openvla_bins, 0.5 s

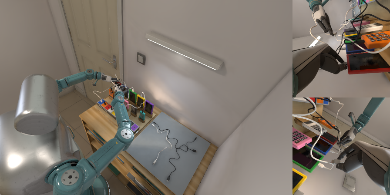R -155 -71 1179, 58 -30 76, -77 -50 39, 1, tips 12 36 124, 20 59 125, 7 45 63. L -252 -149 1313, 66 -2 75, -73 -26 64, 0, tips 16 -39 124, 16 -59 126, 6 -45 63. Base. Camera 1843, 9 -70 -71

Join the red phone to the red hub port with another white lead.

128 128 128 128 128 128 0 128 128 128 128 128 128 128 128 128 129 128 127 139 121 137 0 125 133 132 126 124 132 128 128 128 128 128 128
